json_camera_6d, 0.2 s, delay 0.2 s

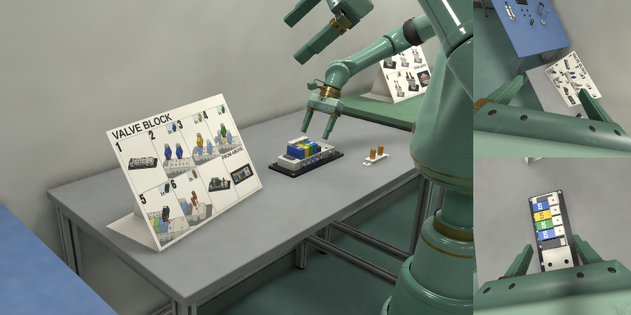R 259 -84 1574, -36 93 3, -69 -28 67, 78. L 99 -198 771, -69 56 47, -5 -68 73, 110. Base. Camera 624, 0 -92 -38
{"right": {"position": [0.259, -0.084, 1.574], "rotation": [-0.632, -0.220, -0.743, -0.687, -0.284, 0.669], "gripper": 0.078}, "left": {"position": [0.099, -0.198, 0.771], "rotation": [-0.725, -0.478, -0.496, -0.054, -0.679, 0.732], "gripper": 0.110}, "base": [0.000, 0.000, 0.000]}

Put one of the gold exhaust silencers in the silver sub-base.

{"right": {"position": [0.333, -0.100, 1.556], "rotation": [-0.688, -0.047, -0.725, -0.687, -0.283, 0.670], "gripper": 0.042}, "left": {"position": [0.099, -0.198, 0.771], "rotation": [-0.725, -0.478, -0.496, -0.054, -0.679, 0.732], "gripper": 0.110}, "base": [0.000, 0.000, 0.000]}
